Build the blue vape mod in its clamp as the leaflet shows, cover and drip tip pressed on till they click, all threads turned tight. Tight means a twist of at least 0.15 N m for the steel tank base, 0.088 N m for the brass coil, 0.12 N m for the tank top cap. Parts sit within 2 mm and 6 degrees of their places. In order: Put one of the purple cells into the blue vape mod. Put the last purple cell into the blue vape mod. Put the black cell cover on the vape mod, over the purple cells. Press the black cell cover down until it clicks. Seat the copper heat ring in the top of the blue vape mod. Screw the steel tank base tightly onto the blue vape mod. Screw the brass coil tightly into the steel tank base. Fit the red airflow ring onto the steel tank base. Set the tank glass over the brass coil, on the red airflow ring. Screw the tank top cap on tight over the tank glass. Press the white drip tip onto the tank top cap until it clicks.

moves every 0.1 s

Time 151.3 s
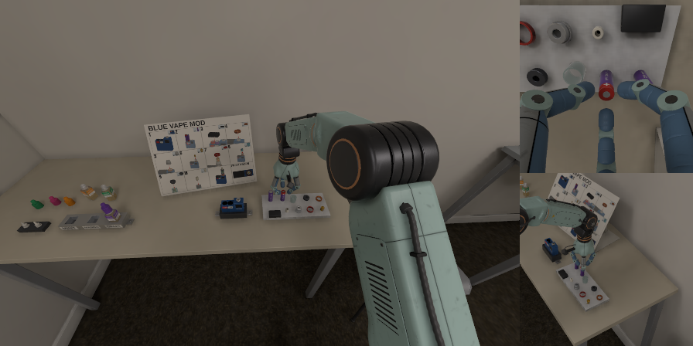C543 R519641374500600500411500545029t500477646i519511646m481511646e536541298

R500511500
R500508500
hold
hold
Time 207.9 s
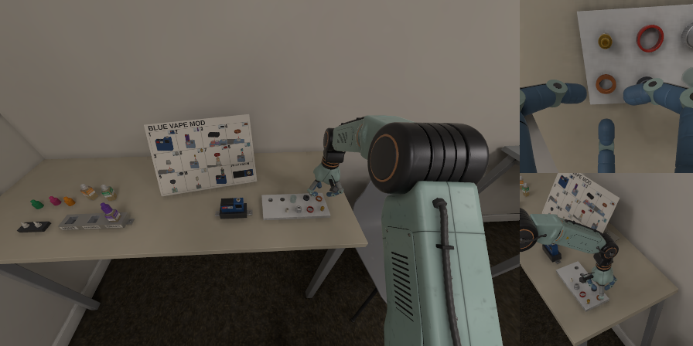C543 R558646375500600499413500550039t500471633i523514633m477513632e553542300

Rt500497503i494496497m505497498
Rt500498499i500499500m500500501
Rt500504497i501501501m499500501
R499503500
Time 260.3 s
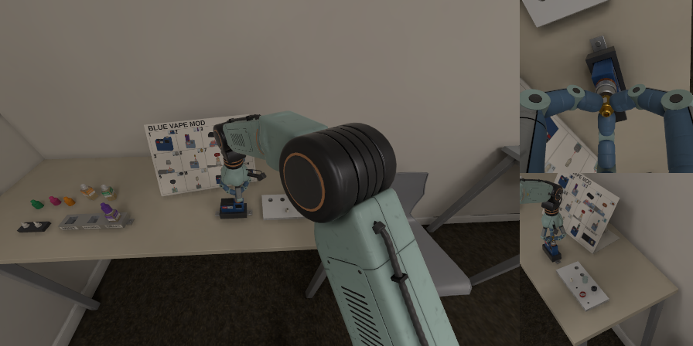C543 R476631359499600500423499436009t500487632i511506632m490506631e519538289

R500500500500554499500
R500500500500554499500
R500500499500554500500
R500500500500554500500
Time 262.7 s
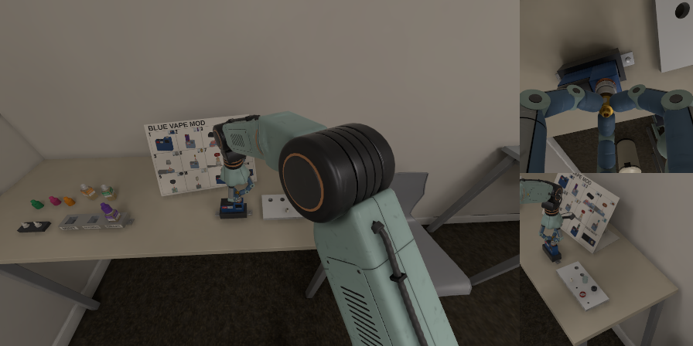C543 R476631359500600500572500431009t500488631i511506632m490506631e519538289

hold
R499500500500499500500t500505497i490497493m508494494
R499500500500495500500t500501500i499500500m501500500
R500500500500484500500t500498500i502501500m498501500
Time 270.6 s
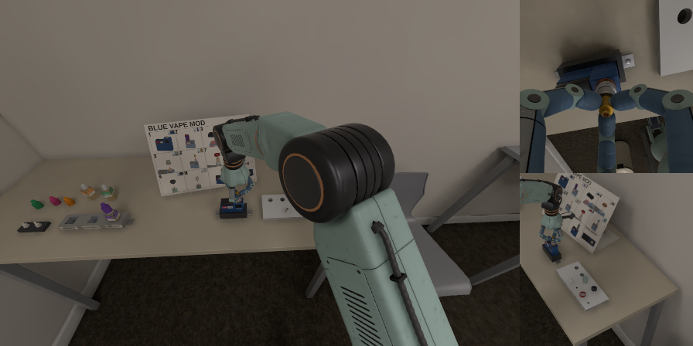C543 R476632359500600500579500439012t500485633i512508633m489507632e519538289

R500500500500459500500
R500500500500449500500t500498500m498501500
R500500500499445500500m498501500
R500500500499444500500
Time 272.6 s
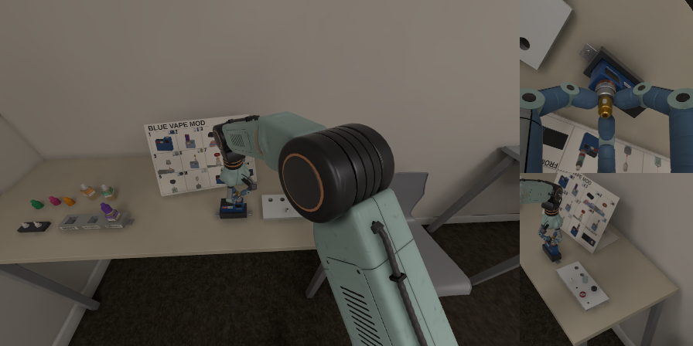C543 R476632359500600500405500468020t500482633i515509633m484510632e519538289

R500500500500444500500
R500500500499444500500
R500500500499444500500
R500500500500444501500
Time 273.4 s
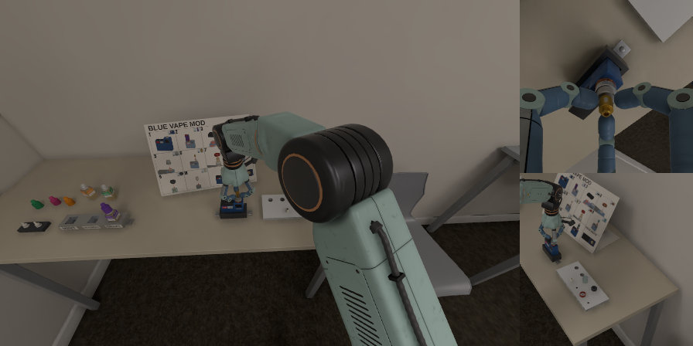C543 R476632359500600500530500405020t500482633i515509633m484510632e518538290

hold
hold
R500500500500501500500t500505500i495497499m504498500
R500500500500502500500
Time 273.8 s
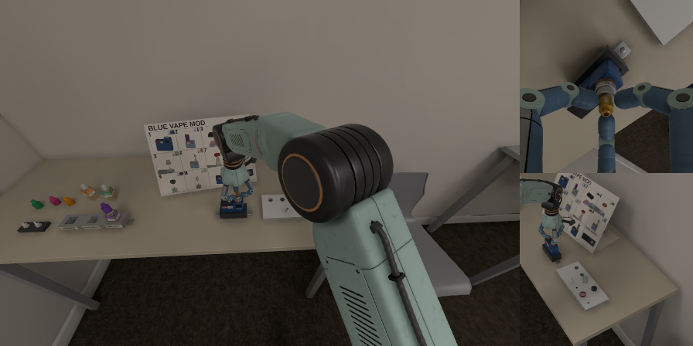C543 R476631359500600500532500405019t500483633i515508633m484509632e518538290

R500500500500506500500t500505500i495497500m504498500
R500500500500512500500t500499500i500500501m504497500
R500500500500522500500i501500500m504497500
R500501500500532500500m504497500
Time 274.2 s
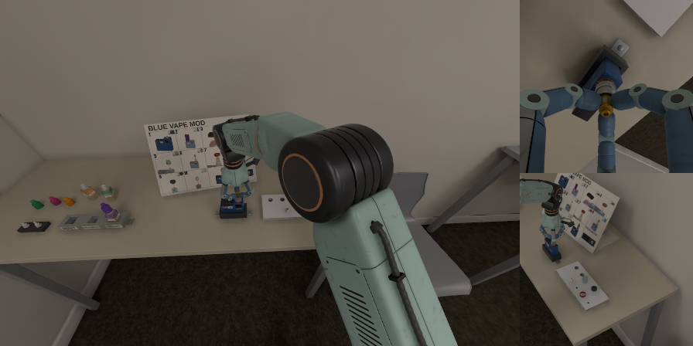C543 R476631359500600500518500402012t500485633i512507633m488507633e518538290

R500501500500541500500t500503498i495497497m503498498
R500500500500547500500t500509495i488494492m508495493
R501500500500550499500t500514491i483491486m513492487
R500500500500551499500t500514491i483491486m514491486
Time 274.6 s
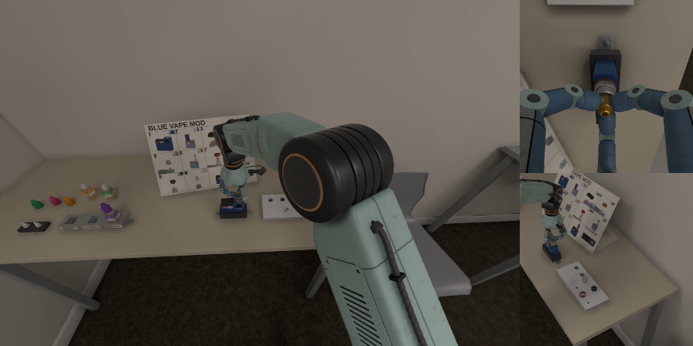C543 R476632358500600500447500415009t500486632i510506632m491506632e519538290

R500499500501551500500
R500499500501551500500i484490487
R500499500500551500500m514490487
R500499500500551500500
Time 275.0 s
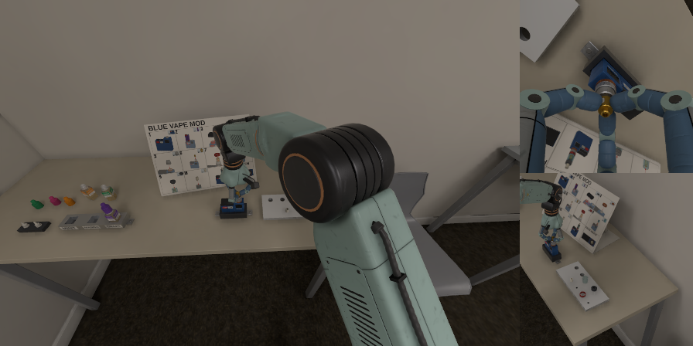C543 R476632359500600500403500477009t500487632i510507632m491506632e519538289

R500500500500551500500
R500500500500551500500
R500500500500551500500
R500500500500551500500
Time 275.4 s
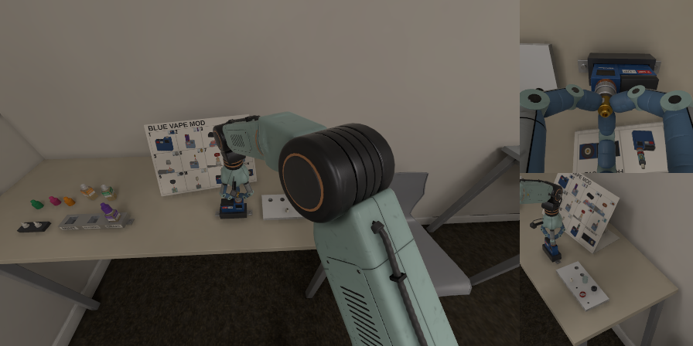C543 R476632359500600500410500543009t500486632i510507632m491506632e519538289

R500500500500551500500
R500500500500551500500
R500500499500550500500
R500500499500550500500
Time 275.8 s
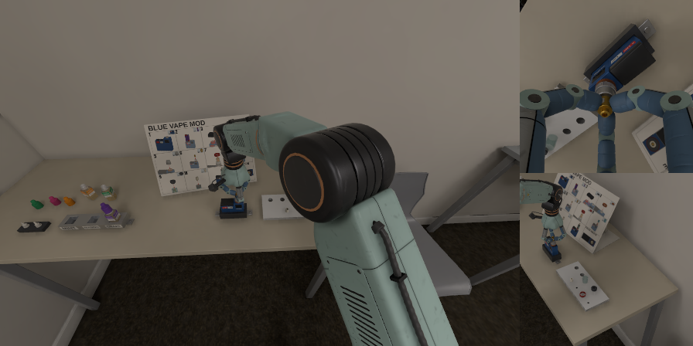C543 R476632359500600501475499597009t500486632i510507632m490506632e519538289

R499500500500551500500
R499500500500551500500
R499500500500551500500
R499500499500550500500i486488487m515491487
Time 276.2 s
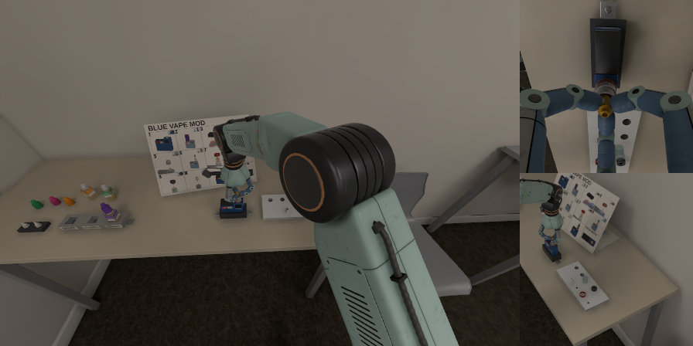C543 R476632359500600501550500586009t500487632i509507632m490506632e519538289

R499500499500551500500
R499500500500551500500
R499500500500551500500
R500501500500551500500
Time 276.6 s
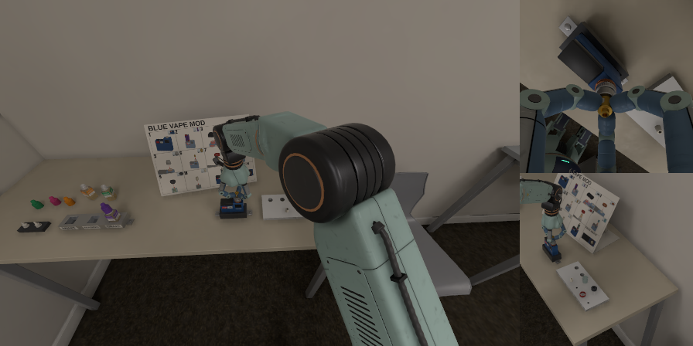C543 R476632359500600501597500526009t500487632i510507632m490506632e519538289

R500501500500550500500
R499500500500551500500
R499500500500551500500
R499500500500547500500
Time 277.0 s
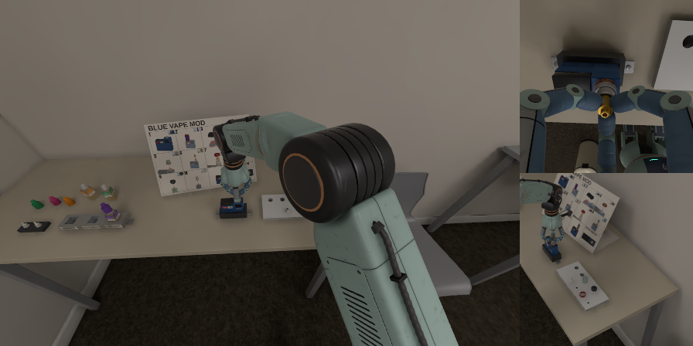C543 R476632359500600501587500451009t500487632i510507632m490506632e519538289

R499500500500529500500
R500500500500510500500
hold
Rt500511492i488489488m513492489
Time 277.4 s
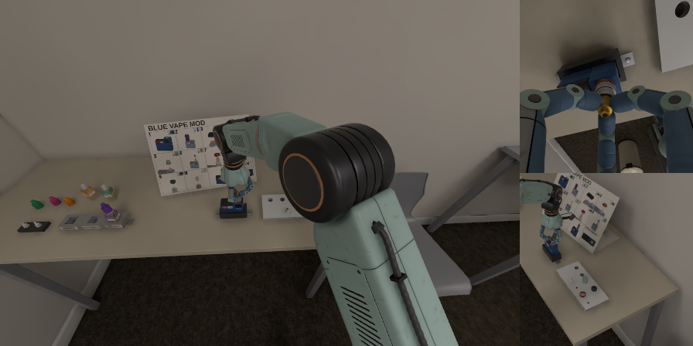C543 R476632359500600500572500430009t500486632i510507632m490506632e519538289

Rt500507495i492492493m508495494
R499500500500498500500t500502498i497497498m503498498
R499500500500495500500t500499500i501500500m499500500
R499500500500485500500t500497500i503502500m497502500
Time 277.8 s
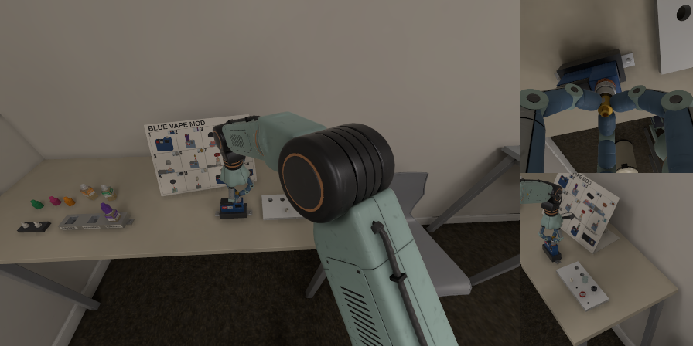C543 R476632359500600501576500435011t500485632i511507633m490506632e519538289

R500500500499473500500t500495500i504502500m496502500
R500500500499459500500
R500500500500450500500t500498500
R500500500500447500500i502501500m498501500
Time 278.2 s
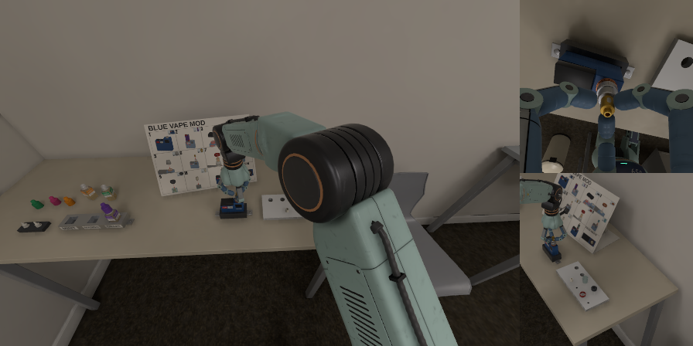C543 R476632358500600500599500484018t500481632i514509632m487508632e519538289

R500500500500445500500m498501500
R500500500500446501500
R500500500500446501500i501500500
R501500500500445500500
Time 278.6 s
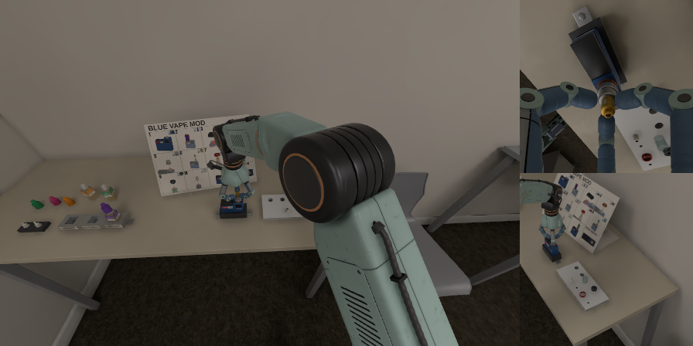C543 R476632359500600501571500570021t500481632i515510633m485509632e519538289

R500500500500445500500
R500500500499446500500
R500500500499446500500
R500500500500446500500
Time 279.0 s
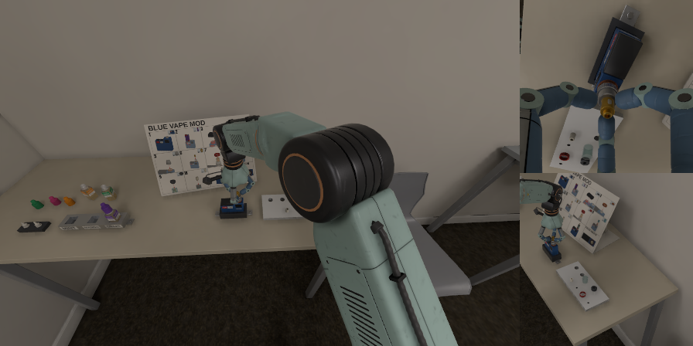C543 R476632358500600500496500600021t500481632i516510633m485509632e519538289

R500500500500446500500
R500500500500445500500
R500500500500445500500
R500500500499446500500
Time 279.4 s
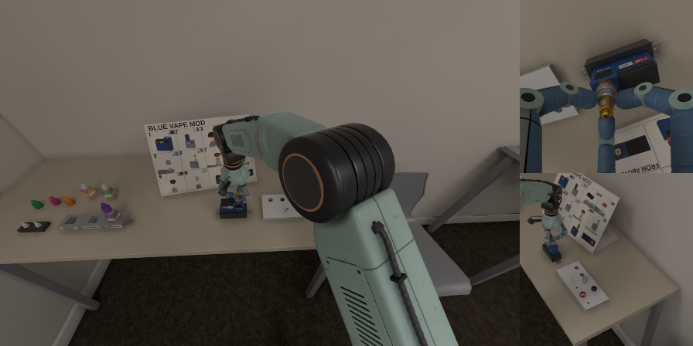C543 R476632358500600500424500565021t500481632i516510633m485509632e519538289

R500500500499446500500
R500500501500446501500
R500500500500449501500
R500500500500469500500
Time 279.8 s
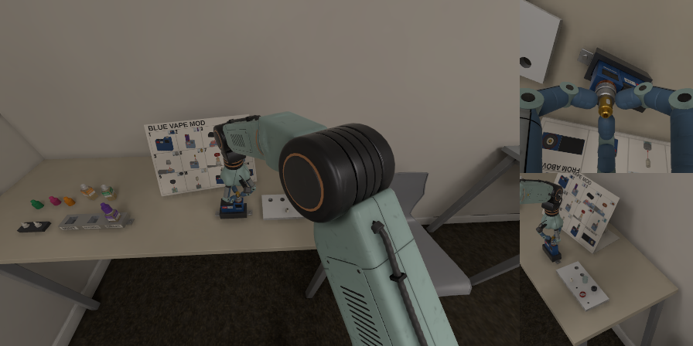C543 R476632359499600500400499495021t500481632i516510633m485509632e519538290

R500500500500489500500
hold
hold
Rt500505500i496497500m504498500
R500500500500502499500
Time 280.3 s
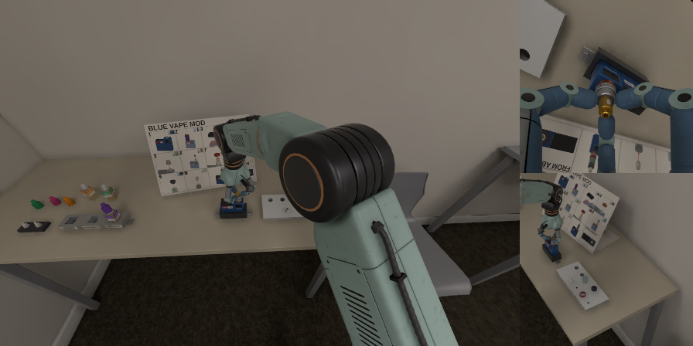C543 R476632359499600500400499490020t500482632i515509633m485509632e519538290

R500500500500506499500t500505500i496497500
R500500500500511500500t500504500i496497500m504497500
R500500500500522500500t500499500i496498500m499500500
R500501500500531500500t500500499i499500500m500499500
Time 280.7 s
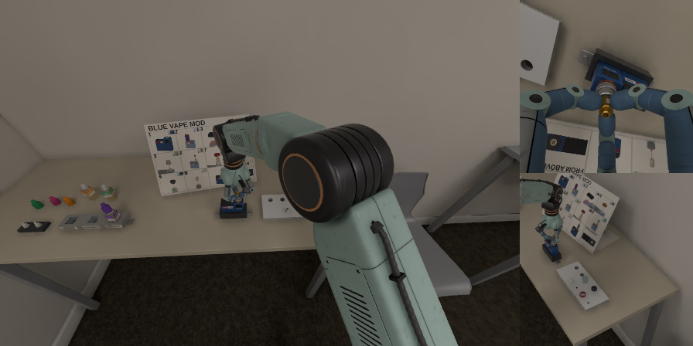C543 R476632359500600500400500510011t500486633i511506633m488507633e519538290

R500501500500537500500t500504497i493497495m506496495
R500500500500540500500t500510493i488494489m513492489
R500500500500542500500t500513491i484491485m517489485
R500500500500542500500t500512492i485492487m516490486
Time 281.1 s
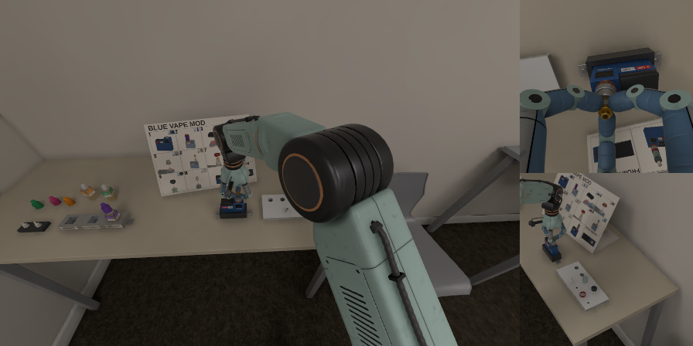C543 R476632359500600500423500564009t500487631i510505632m489507632e519538290

R500499500500541500500
R500499500500541500500
R500499500500542500500
R500499500500541499500
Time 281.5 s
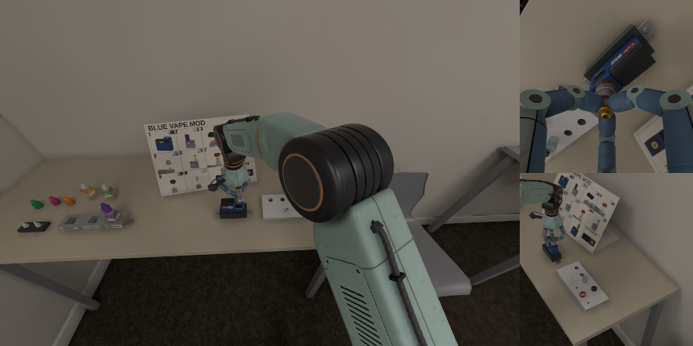C543 R476632359499600500476500597009t500488631i510505632m489507632e519538290

R500499500500537499500
R500499500500533500500
R500499500500530500500
R501500499500530500500t500510494i486493489m515490488
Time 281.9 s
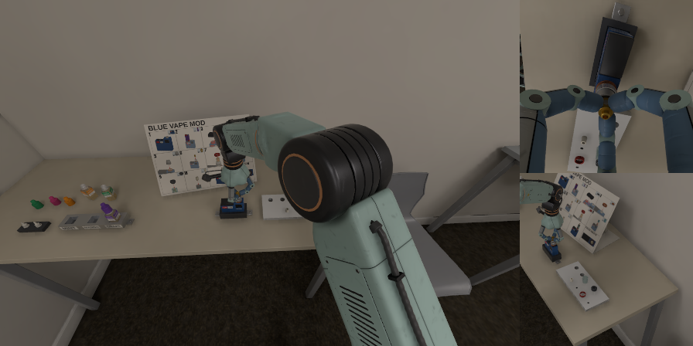C543 R476632359500600500527500596009t500488631i510505632m489507632e518538290

R500500499501530500500t500507495i489495492m511491491
R500499500501530500500
R500499500500530500500
R500499500500530500500
